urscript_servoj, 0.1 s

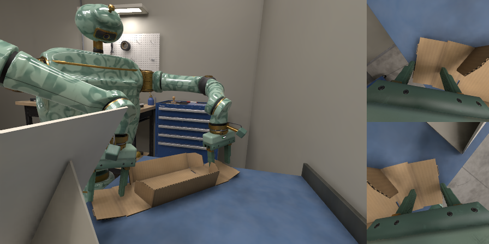R joints 110 31 -119 108 118 -87 115, 446 -164 890, -4 -13 -99, -26 -96 13, 62. L joints 99 34 -104 88 113 -98 70, 548 210 890, 4 14 -99, -26 -95 -14, 65. Torso joints 295. Base. Camera 860 -365 1160, -64 74 -19, 75 66 4
servoj([1.9272, 0.5466, -2.0719, 1.8917, 2.0644, -1.5173, 1.9994]) # right
rq_move(111) # right
servoj([1.7248, 0.5864, -1.8119, 1.5348, 1.9806, -1.7029, 1.2238]) # left
rq_move(105) # left
set_torso([0.295])
set_base([0.000, 0.000, 0.0000])

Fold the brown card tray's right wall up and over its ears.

servoj([1.9677, 0.5828, -2.0715, 1.9578, 2.0365, -1.5144, 2.0345]) # right
rq_move(202) # right
servoj([1.7431, 0.6320, -1.7925, 1.5795, 1.9673, -1.6875, 1.2181]) # left
rq_move(197) # left
set_base([0.000, 0.000, -0.0005])
